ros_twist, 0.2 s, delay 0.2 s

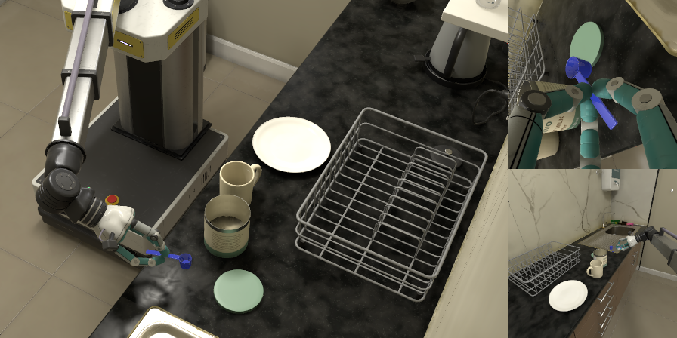R 721 598 91, -21 83 -52, 13 -50 -85, 5, tips 0 -9 146, 11 2 146, -11 3 146. Camera 1471 1120 1344, -62 -27 -73, -46 88 6

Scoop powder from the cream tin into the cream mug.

twist: {linear: {x: 0.000, y: 0.000, z: 0.103}, angular: {x: 0.00, y: 0.00, z: 0.00}}
gripper: {position: 0.000}
thumb: {thumb_x: 0.000, thumb_y: 0.000, thumb_z: 0.000}
index: {index_x: 0.000, index_y: 0.000, index_z: 0.000}
middle: {middle_x: 0.000, middle_y: 0.000, middle_z: 0.000}
